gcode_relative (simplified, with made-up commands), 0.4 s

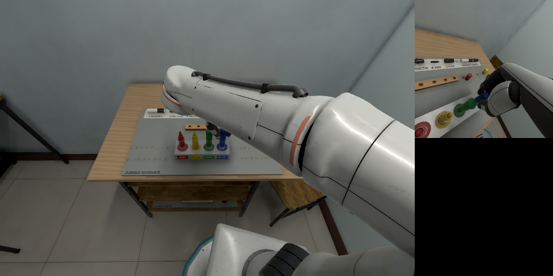R 429 233 956, 3 -3 -100, 80 -60 4, 11, tips 22 52 176, 33 82 177, 8 85 177, -14 61 79, -32 59 72. Camera 14 177 1434, 61 16 -77, 26 -97 0

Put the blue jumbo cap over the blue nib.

G91 G1 X0.5 Y-0.9 Z4.5 A0.0 B0.0 C0.0 S0.0
